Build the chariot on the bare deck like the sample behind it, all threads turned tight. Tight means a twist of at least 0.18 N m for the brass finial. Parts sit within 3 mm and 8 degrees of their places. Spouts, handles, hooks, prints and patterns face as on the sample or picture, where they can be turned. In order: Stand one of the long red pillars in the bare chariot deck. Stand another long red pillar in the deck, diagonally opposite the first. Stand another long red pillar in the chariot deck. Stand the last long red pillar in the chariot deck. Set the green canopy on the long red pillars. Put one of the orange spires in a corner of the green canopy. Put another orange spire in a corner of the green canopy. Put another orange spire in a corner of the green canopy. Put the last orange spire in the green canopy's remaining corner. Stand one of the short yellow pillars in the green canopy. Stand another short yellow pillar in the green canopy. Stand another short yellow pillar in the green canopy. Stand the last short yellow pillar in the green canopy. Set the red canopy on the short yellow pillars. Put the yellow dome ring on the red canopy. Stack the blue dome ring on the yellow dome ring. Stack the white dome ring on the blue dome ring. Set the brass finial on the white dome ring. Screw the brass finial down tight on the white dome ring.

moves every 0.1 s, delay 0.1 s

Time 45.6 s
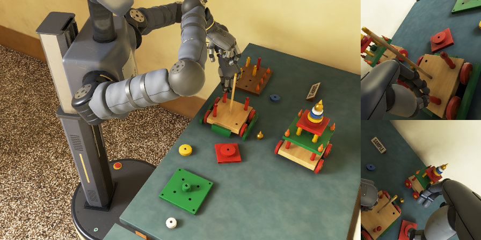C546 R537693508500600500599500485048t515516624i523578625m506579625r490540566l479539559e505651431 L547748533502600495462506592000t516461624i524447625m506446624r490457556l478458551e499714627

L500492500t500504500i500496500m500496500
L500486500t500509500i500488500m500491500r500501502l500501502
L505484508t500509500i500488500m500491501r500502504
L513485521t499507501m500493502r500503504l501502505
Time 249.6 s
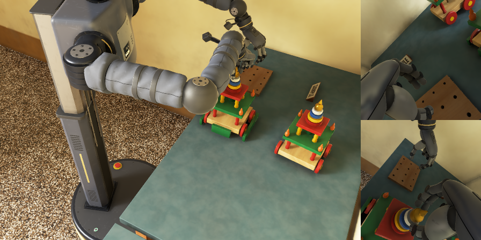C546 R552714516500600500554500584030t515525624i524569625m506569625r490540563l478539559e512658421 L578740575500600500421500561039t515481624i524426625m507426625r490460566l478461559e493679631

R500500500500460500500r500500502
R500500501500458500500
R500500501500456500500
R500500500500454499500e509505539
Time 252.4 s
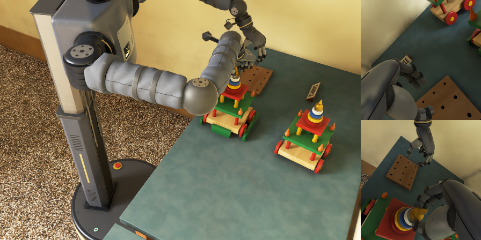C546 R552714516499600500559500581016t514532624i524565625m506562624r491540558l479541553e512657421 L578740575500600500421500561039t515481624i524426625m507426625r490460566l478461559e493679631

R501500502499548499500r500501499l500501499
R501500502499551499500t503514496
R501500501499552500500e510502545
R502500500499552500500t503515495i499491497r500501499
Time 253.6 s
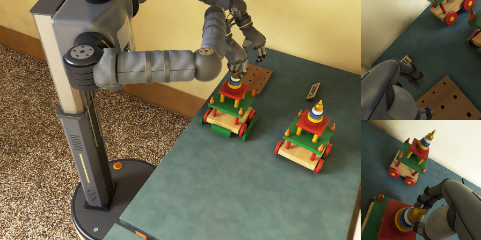C546 R552714517500600501571500429017t514531624i524564625m505561624r490543556l478542551e518659456 L578740575501600500421500561039t515481624i524426625m507426625r490460566l478461559e493680632

Rt505515496i499492498m500496499
Rt502507498i500496499m500498499
Rt499500500i500501500m500501500
Rt500499500i500502500m500502500
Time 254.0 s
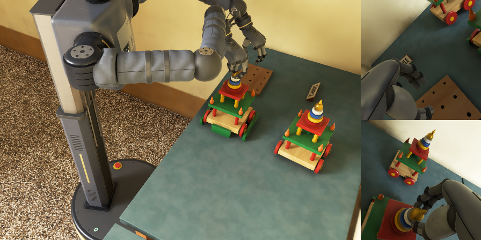C546 R552714517500600501571500429018t514530624i524564625m505561624r489543556l478542551e518659456 L578740575500600500421500561039t515481624i524426625m507426625r490460566l478461559e493680632

Rt500498500i500503500m500504500
Rt501498499i500504500m500504500
Ri500501500m500503500
Rt501499500
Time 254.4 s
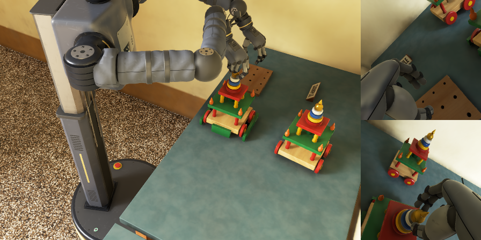C546 R552714517500600501571500429026t513526624i524568625m505566624r489543556l478542551e518660456 L578740575500600500421500561039t515481624i524426625m507426625r490460566l478461559e493680632

hold
R500500499499496500500
R500500500500490500500t500501500e501493493
R500500500500480500500t501500500i500501500m500501500r500499502l500499501
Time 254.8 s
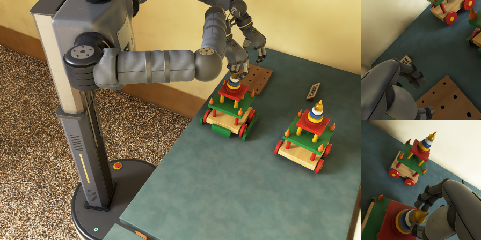C546 R552714517500600500574500432027t514525624i524567625m505567624r489543556l478542551e518659456 L578740575500600500421500561039t515481624i524426625m507426625r490460566l478461559e493680632

R500500499500469500500
R499500499500459501500l500500501e499503462
R500499499500452501500l501500501
R500500499501449500500r500500502l501500501
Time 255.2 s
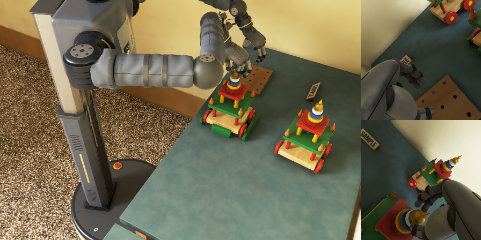C546 R552714517500600500595500468028t515525624i524568625m505567624r490542558l478541552e518657445 L578740575500600500421500561039t515481624i524426625m507426625r490460566l478461559e493680631

R500500499501448500500m500501501l500500502
R499500499500451500500t499500500r500500502l500500502
R500499500501454500500r500500502
R500499501501457500500m501500500r500500502l500500501e493499479
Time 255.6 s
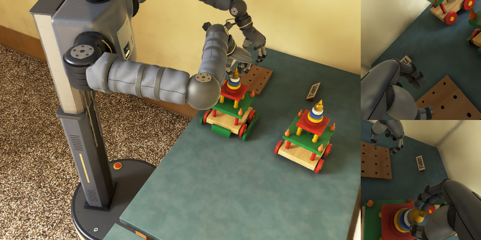C546 R552714516500600499587501550029t514525624i524568625m505569625r490542560l478541554e514659427 L578740575500600500421500561039t515481624i524426625m507426625r490460566l478461559e493680631

R501500500501459500500t501500500i500501500r500500502l500500502
R501500500501461500500m501501500r500500502l501498503
R500500500501462501500m500501500r500500502l501498503
R500499500500461500500r500500502l501499503
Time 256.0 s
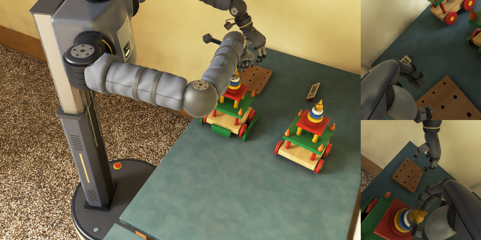C546 R552714517500600500542500591029t515525624i524569625m506569625r490542563l478540557e512660421 L578740575500600500421500561039t515481624i524426625m507426625r490460566l478461559e493679631

R500500500500458500500
R500500500500456500500r500499501
R500500501500454500500r500499501
R500500501500452500500
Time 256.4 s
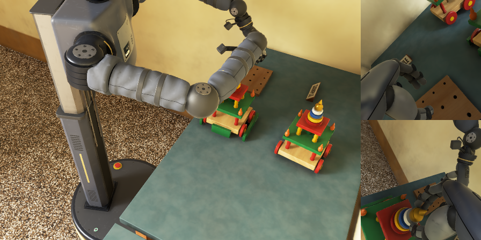C546 R552714516500600500489500599030t515525624i524569625m506569625r490541565l479539559e514667428 L578740575500600500421500561039t515481624i524426625m507426625r490460566l478461559e493679631

R500500500500451500500r500499501e509496551
R500500500500452499500e507486553
R500499500500453499500
R500499500499461499500
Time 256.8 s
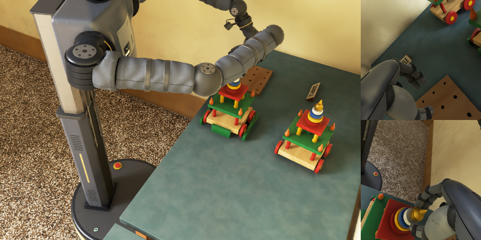C546 R552714517500600501421500561030t515525624i524569625m506569625r490540566l479539560e518666448 L578740575500600500421500561039t515481624i524426625m507426625r490460566l478461559e493679631

R499500500499479500500
hold
hold
hold
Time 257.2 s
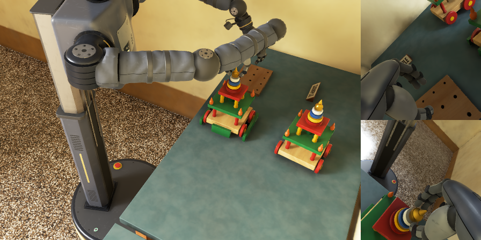C546 R552714517499600500407499537030t515525624i524569625m506569625r490540566l479539560e517664462 L578740575500600500421500561039t515481624i524426625m507426625r490460566l478461559e493680631

hold
Rt500502500i500499500m500498500
R500499500500500499500t500504500i500496500m500495500
Rt500504500
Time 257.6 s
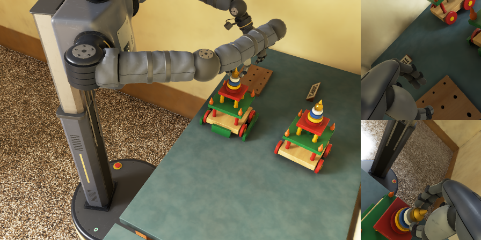C546 R552714517500600500407500537028t515526624i524569625m506568625r490540566l479539560e517664462 L578740575500600500421500561039t515481624i524426625m507426625r490460566l478461559e493680631

R500500499500503500500t500504500i500496500m500496500
R500500499500519500500t500502500i500499500m500499500
R500500499500537500500t501513496i499494498m500494497r500501498l500500498e501507451
R500500499501547500500t502523491i498489496m500490495r500500497
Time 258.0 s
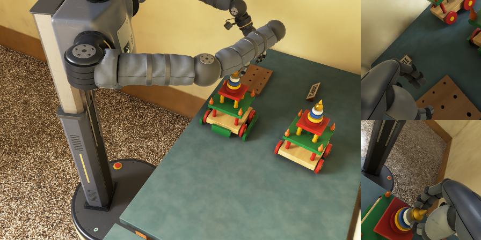C546 R552714517501600499416501555021t515529624i524566625m506564625r490540566l479539560e518665457 L578740575500600500421500561039t515481624i524426625m507426625r490460566l478461559e493680631

R500500499501549500500t504526490i498487496m499488495r500500497l501500497e495503444
R499499499501549500500t505526489i498486496m499488495r500500497
R499499500500548500500t505527488i498485495m499487494r500500497l501501498e490491454
R499499501501545500500t505525490i498486495m500489495r500500497l501500498
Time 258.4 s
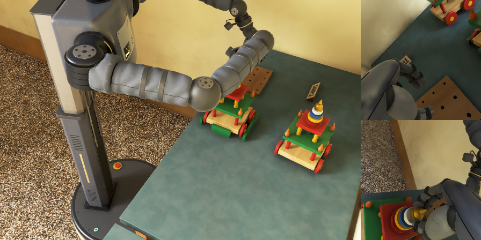C546 R552714516500600499474501596016t514533623i524565625m506562624r490540562l479540556e516667433 L578740575500600500421500561039t515481624i524426625m507426625r490460566l478461559e493680631

R499499501501542500500t505521492i498488496m500491496r500500497l500500498
R498500501501540500500t505518494i498490497m500494498l500500498
R498500502500538499500t505517494r500501497l500500498
R498500502500537500500t505515495i498491497m500495498l500501498e499484498
